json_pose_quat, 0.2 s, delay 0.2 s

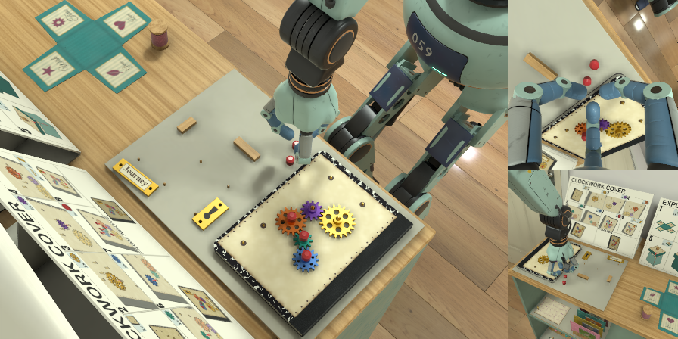R 422 50 857, 1 0 -100, -42 91 -1, 18, tips 0 -17 132, 15 8 133, -15 8 132. Camera 839 442 1713, -33 -39 -86, -80 60 3
{"arm": {"position": [0.422, 0.050, 0.857], "rotation": [0.004, -0.214, 0.977, -0.002], "gripper": 0.018, "thumb": [0.000, -0.017, 0.132], "index": [0.015, 0.008, 0.133], "middle": [-0.015, 0.008, 0.132]}}

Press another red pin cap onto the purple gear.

{"arm": {"position": [0.409, 0.035, 0.846], "rotation": [0.004, -0.239, 0.971, -0.002], "index": [0.015, 0.008, 0.132]}}
